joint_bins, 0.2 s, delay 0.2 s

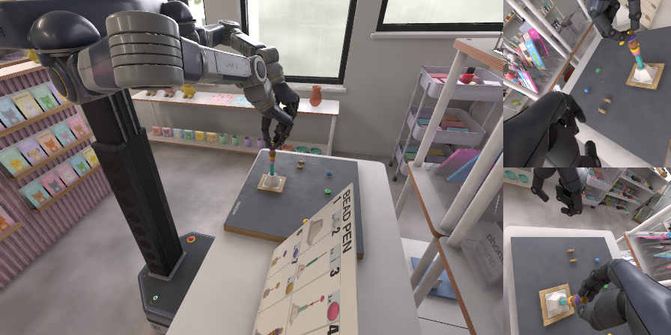R joints 20 103 -106 98 83 -50 39, 451 19 191, -12 -12 -98, 70 69 -17, 8, tips 14 36 124, 24 59 125, 6 59 125, -10 43 56, -22 41 51. L joints 75 87 -103 112 81 -42 3, 447 234 166, 0 0 -100, -82 57 0, 18, tips 17 -24 106, 17 -70 108, 6 -43 74, -10 -40 66, -22 -39 60. Torso joints 698. Base. Camera 602 -642 577, -26 78 -58, 96 29 -4

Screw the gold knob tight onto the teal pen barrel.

108 123 132 121 119 79 217 0 129 130 128 128 128 128 128 127 127 128 128 128 128 128 128 128 128 128 128 128 128 128 47 128 128 128 128 128 128 128 128 128 128 128 128 128 128 128 128 128 128 128
